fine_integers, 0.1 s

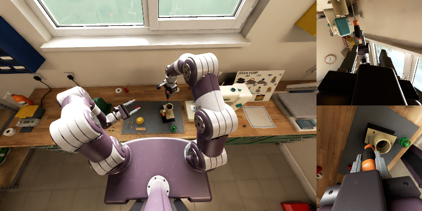R 485 -87 259, 2 1 -100, -81 -59 -2, 30. L 394 145 263, 60 -80 -7, 76 54 35, 54. Base. Camera 11 0 889, 52 -1 -86, -2 -100 0
48462,-8692,25947,-27908,14117,-250,3015,39427,14537,26300,9934,13283,-4342,5423,0,0,0

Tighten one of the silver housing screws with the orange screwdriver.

48301,-8933,25972,-30706,6239,-199,41,39377,14550,26307,9932,13279,-4341,5423,0,0,1
